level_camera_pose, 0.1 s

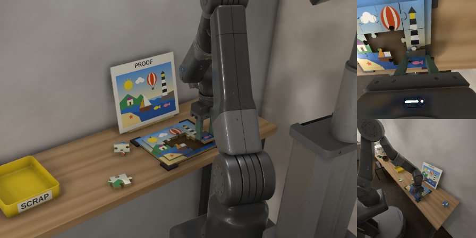R 129 784 1294, -1 100 -1, 77 1 64, 47. Base. Camera 822, 2 49 87, 100 -5 0
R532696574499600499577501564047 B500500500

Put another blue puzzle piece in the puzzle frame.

R532697573499600499577501564041
